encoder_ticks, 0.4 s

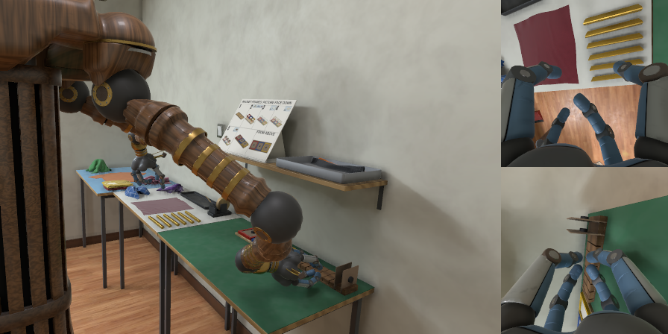R joints 63 62 -137 100 -36 -71 -22, 718 -356 68, 93 -24 -29, -7 64 -76, 18, tips 0 -19 179, 19 0 179, 0 19 179, -19 0 178. L joints -16 67 98 115 -47 -86 19, 542 628 196, 30 17 -94, 49 -87 0, 123, tips 0 83 179, 70 0 179, 0 -60 179, 13 0 156. Torso joints 382. Base. Camera -210 -1042 627, 65 74 -17, 76 -65 5
2763,2756,489,3188,1640,1240,1796,18,0,-19,179,19,0,179,0,19,179,-19,0,178,1866,2813,3163,3352,1514,1072,2269,123,0,83,179,70,0,179,0,-60,179,13,0,156,382,0,0,2048

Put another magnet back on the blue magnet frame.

2839,2726,509,3145,1571,1312,1874,18,0,-19,179,19,0,179,0,19,178,-19,0,179,1866,2813,3163,3351,1514,1072,2270,123,0,83,179,70,0,179,0,-60,179,13,0,156,381,0,0,2048
